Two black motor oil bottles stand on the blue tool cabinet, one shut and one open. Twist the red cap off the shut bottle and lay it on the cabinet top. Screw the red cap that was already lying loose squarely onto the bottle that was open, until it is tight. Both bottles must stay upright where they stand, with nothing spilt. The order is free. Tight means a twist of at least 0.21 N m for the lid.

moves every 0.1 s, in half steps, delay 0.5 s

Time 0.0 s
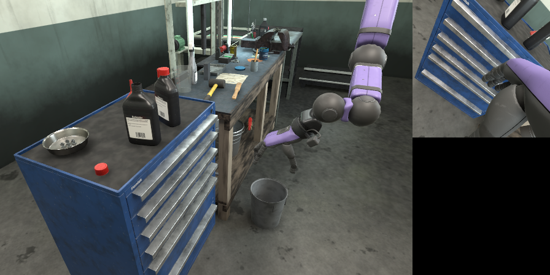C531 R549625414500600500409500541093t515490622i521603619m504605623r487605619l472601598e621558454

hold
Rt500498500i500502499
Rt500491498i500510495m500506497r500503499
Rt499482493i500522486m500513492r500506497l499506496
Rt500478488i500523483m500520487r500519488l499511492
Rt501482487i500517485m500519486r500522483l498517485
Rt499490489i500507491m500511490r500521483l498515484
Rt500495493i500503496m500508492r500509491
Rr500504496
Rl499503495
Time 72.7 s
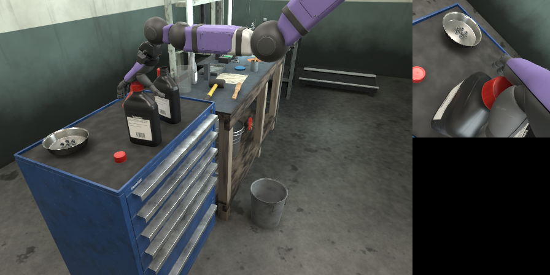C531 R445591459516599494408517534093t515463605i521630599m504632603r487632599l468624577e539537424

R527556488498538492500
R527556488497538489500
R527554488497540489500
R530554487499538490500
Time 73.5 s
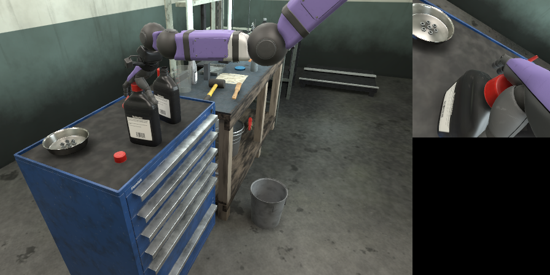C531 R444591458507599488432514572093t515463605i521630599m504632603r487632599l468624577e534535415

R529552488497514489500t503500500
hold
R529552488
Rt502500500
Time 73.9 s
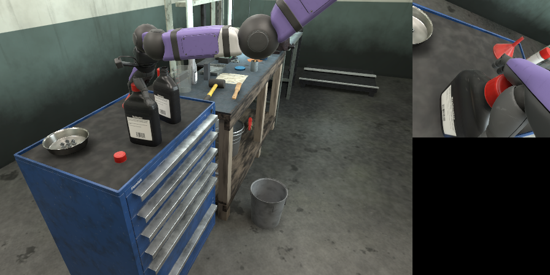C531 R443591458504599486451514586093t514463605i521630599m504632603r487632599l468624577e530531413

R529552488493510492500
R529552488493522492500
R529552488493530492500
R532552488493530492500
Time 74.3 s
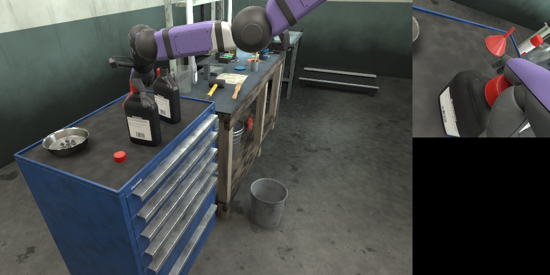C531 R443592458503599486461514591093t515463605i521630599m504632603r487632599l468624577e526528412

R534552489493522492500t501500500
hold
R532552488492506493500
Rt500501500
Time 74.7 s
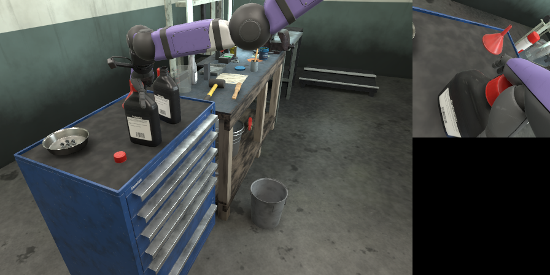C531 R443592458502599487468513594093t516463605i521630599m504632603r487632599l468624577e524525411

hold
hold
R526542489492500493500
R520528493492496493500t501500500
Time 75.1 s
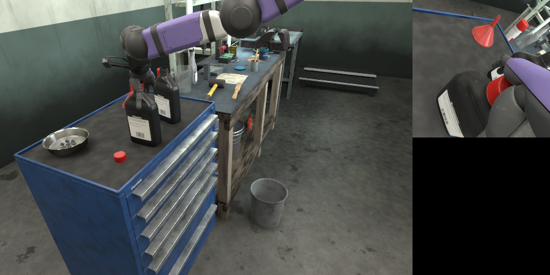C531 R443592458500599487481513597093t516463605i521630599m504632603r487632599l468624577e520519411

R515508494493494496500
R506486497495494497500
R499458502502484501500
R491430509514466508500
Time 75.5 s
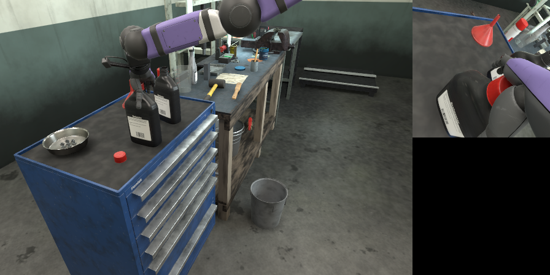C531 R443592458501599486481513597093t515463605i521630599m504632603r487632599l468624577e519518411

R495420509520450509500
R495416509518440510500
R493416508511440508500
R498424504505446503500
